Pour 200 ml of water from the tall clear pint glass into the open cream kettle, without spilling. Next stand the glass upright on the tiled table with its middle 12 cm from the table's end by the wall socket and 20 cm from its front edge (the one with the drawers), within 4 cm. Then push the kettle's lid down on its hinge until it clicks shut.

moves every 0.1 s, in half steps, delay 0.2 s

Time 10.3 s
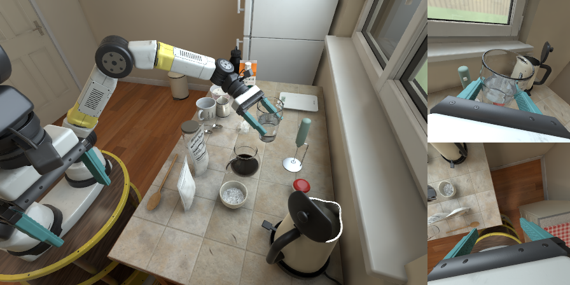C544 R435586296500600500470500405110e350539304 L549618382567545441430514430079e420560406

L555500420519474485500
L552504417519476485500
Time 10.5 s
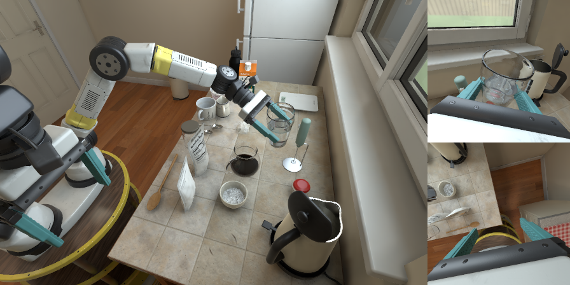C544 R435586296500600500470500405110e350539304 L556617374576544452439523424079e420560400

L549506415521478486500
L545512417523480487500
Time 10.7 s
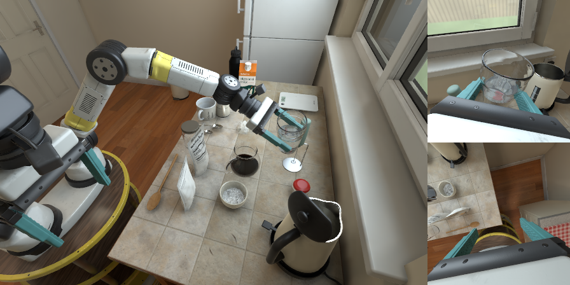C544 R435586296500600500470500405110e350539304 L562618365582543462447531421079e423562393

L540514417523484487500
L531512426522488489500
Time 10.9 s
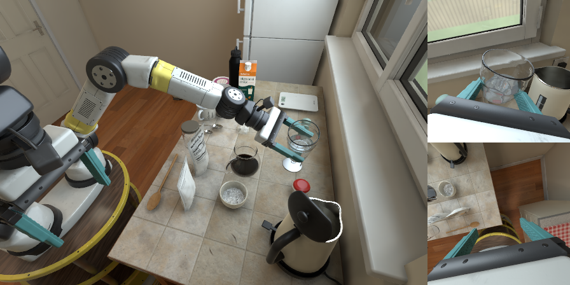C544 R435586296500600500470500405110e350539304 L568619355587542472455540420079e426565383

L520506438520492488500
L510498456515496490500
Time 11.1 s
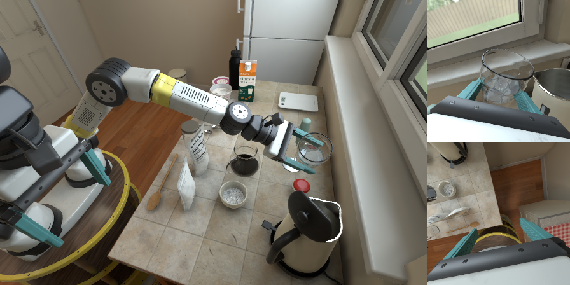C544 R436586296500600500470500405110e350539304 L572621347589540480461547421079e427571368

L504498480510498494500
L499496488
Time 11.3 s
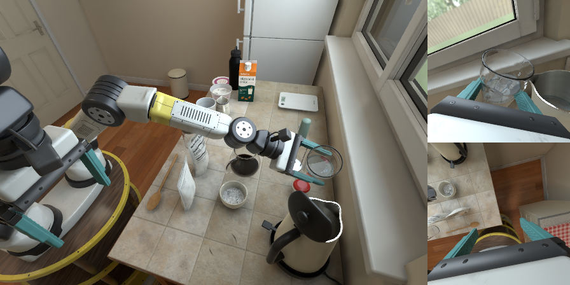C544 R436586296500600500470500405110e350539304 L574622341591539484464553423079e427573364

hold
hold
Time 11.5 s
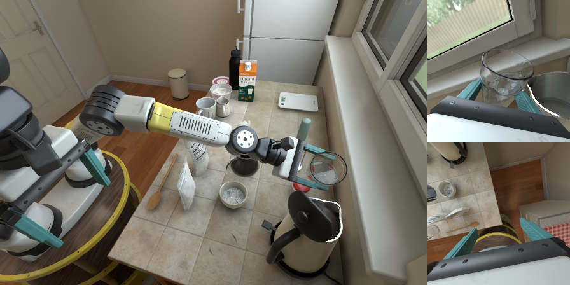C544 R435586296500600500470500405110e350539304 L575622338592537487466557425079e427576357

hold
hold
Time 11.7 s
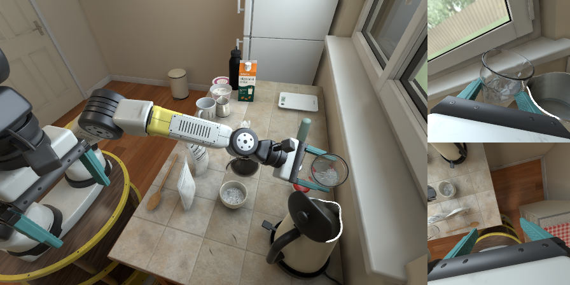C544 R435586296500600500470500405110e350539304 L575622338592537487466557425079e427576357

hold
L494498506
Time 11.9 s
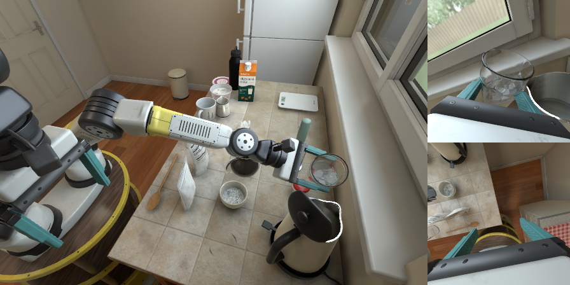C544 R435586296500600500470500405110e350539304 L575622338592537487466557425079e427576357

L493498508
hold
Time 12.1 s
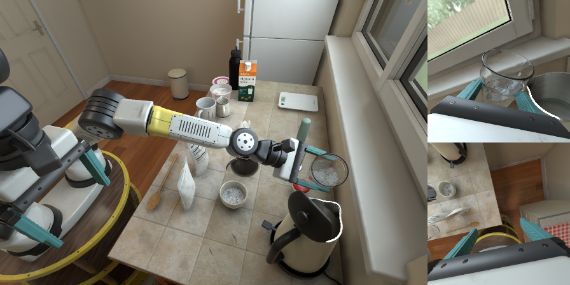C544 R435586296500600500470500405110e350539304 L575622338592537487466557425079e427576357

L496496503
hold
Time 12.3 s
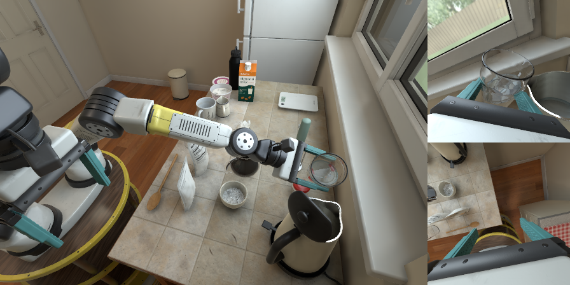C544 R435586296500600500470500405110e350539304 L575622338592537487466557425079e427576358

hold
L495494502509500496500
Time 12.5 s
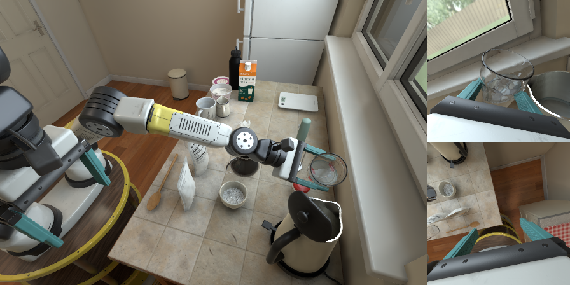C544 R435586296500600500470500405110e350539304 L575622338592537487466557425079e427576358

L494492499516500491500
L494490494525500488500
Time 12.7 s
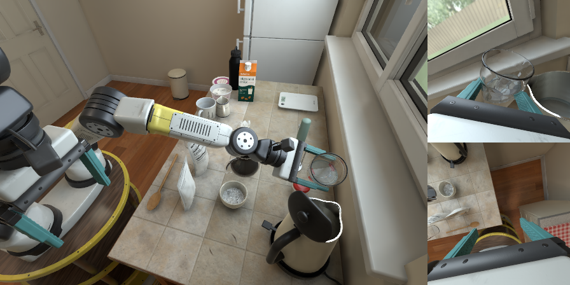C544 R435586296500600500470500405110e350539304 L575622339592537487466558426079e427576358

L494486494530500487500
L492486486533502486500
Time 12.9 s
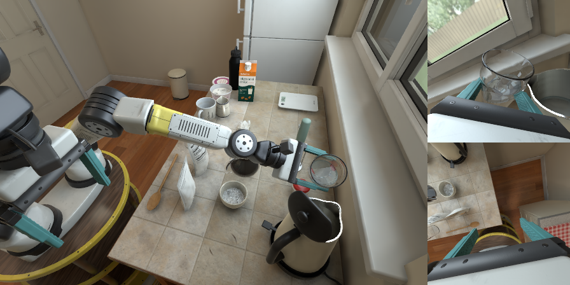C544 R435586296500600500470500405110e350539304 L575621338593534490469565430079e426575358

L491486488533500486500
L489488487532500483500
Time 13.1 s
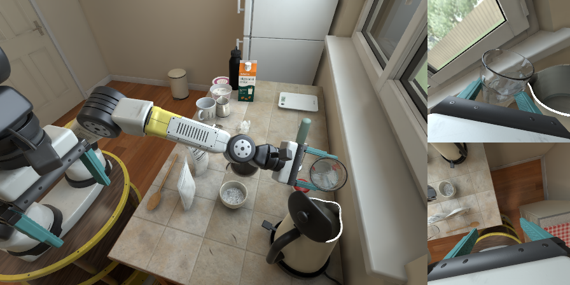C544 R435586296500600500470500405110e350539304 L575620337595530494472574439079e426575357

L489488487532500483500
L494488494533500486500
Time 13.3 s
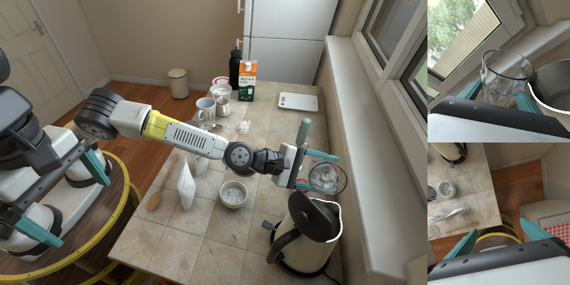C544 R435586296500600500470500405110e350539304 L574619335597526498477583449079e425576354

L496488495533500486500
L496490500522500489500
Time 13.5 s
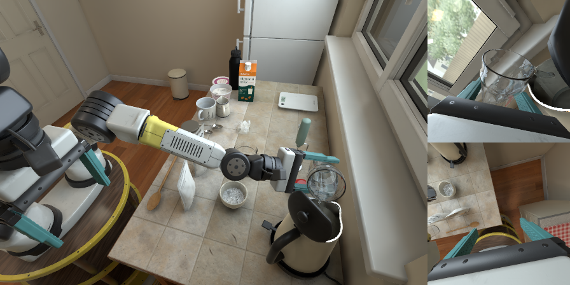C544 R435586296500600500470500405110e350539304 L573618334598520500482590460079e424577351

L496492503513500493500
L496494503510500494500
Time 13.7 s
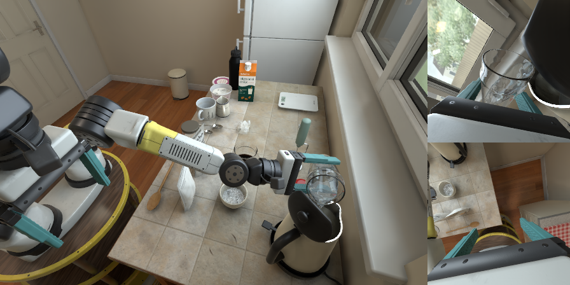C544 R435586296500600500470500405110e350539304 L573618333599515502487595471079e424578350

L497496501509500496500
L498496499509500496500
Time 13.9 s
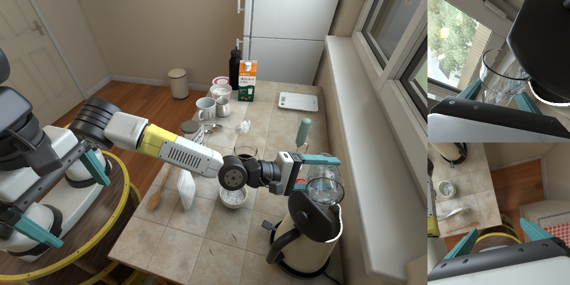C544 R435586296500600500470500405110e350539304 L573617334599513503488596474079e424578350

L496494500509500496500
L496492500509500496500
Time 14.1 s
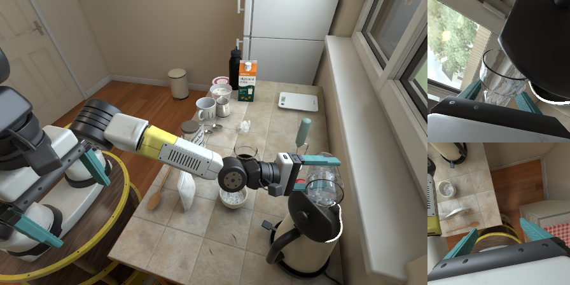C544 R435586296500600500470500405110e350539304 L573617334599511503490597478079e424579348

L496492500509500496500
L496492500509500496500
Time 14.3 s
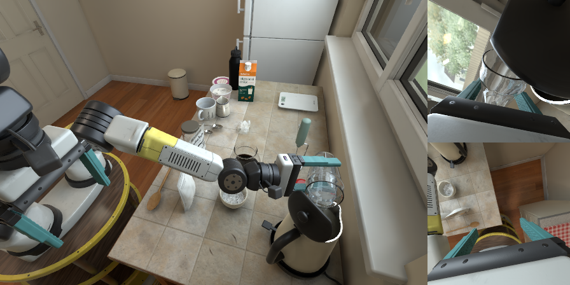C544 R435586296500600500470500405110e350539304 L573617333600509504491598482079e424579348

L496492500510500494500
L497494501510500494500
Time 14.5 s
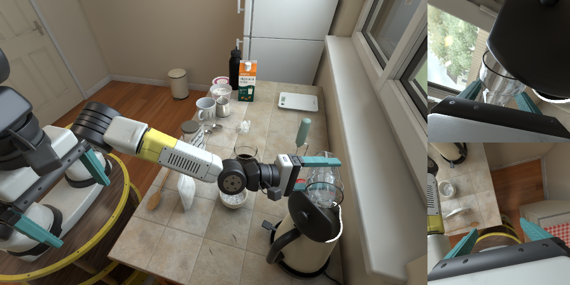C544 R435586296500600500470500405110e350539304 L573616333600508504493599485079e423580347

L496496498509500496500e501516485
L496492498509500496500
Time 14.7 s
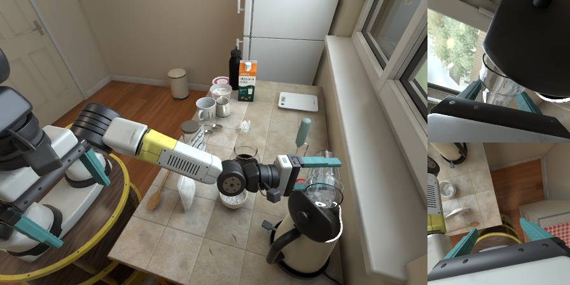C544 R435586296500600500470500405110e350539304 L573616333600505504495599489079e423580346

hold
L498500504489500503500
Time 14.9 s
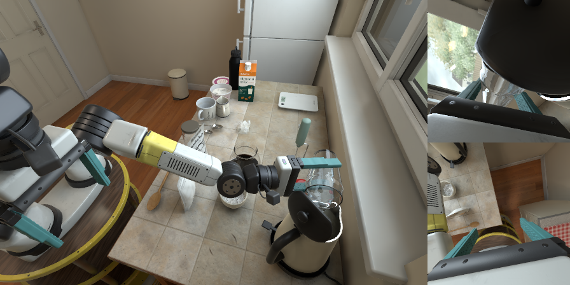C544 R435586296500600500470500405110e350539304 L573616332600504504496600493079e423581345

L500508509474500511500
L501506512467500514500
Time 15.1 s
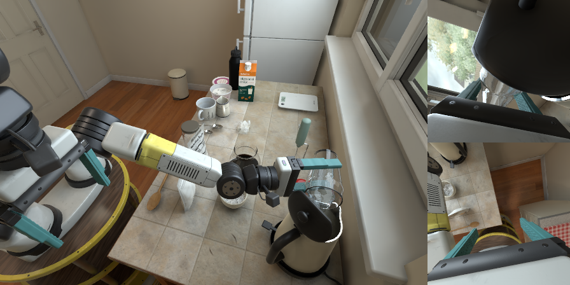C544 R435586296500600500470500405110e350539304 L573615332600503504497600494079e423581345

L500506509469500515500
L500506504469500515500
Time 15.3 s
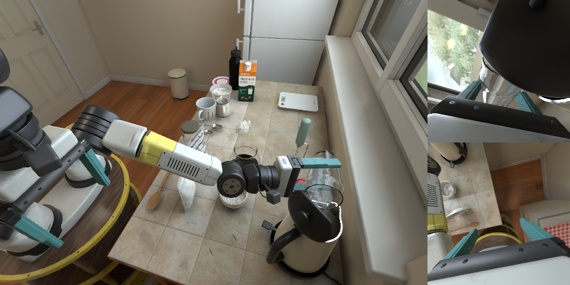C544 R435586296500600500470500405110e350539304 L573617333600509504492598481079e424579348

L498506504467500514500
L500504509467500514500
